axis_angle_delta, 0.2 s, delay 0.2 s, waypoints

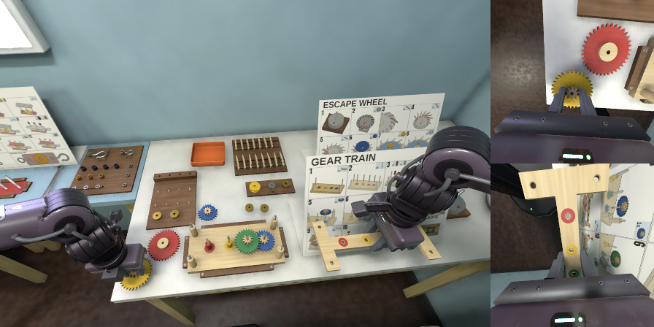R 319 -333 143, -1 0 -100, 100 0 -1, 29. L 337 264 38, 0 0 -100, -1 -100 0, 27. Base. Head -6 49. Camera 133 -8 667, 65 -7 -75, -10 -99 0

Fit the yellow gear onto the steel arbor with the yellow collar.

right position: 0.0 0.0 0.0; rotation: 0.97 0.23 0.02 0.3; gripper: 1.9
left position: 0.8 -4.5 8.2; rotation: 0.28 0.63 0.73 0.7; gripper: 1.7
base: 0.0 0.1 0.0
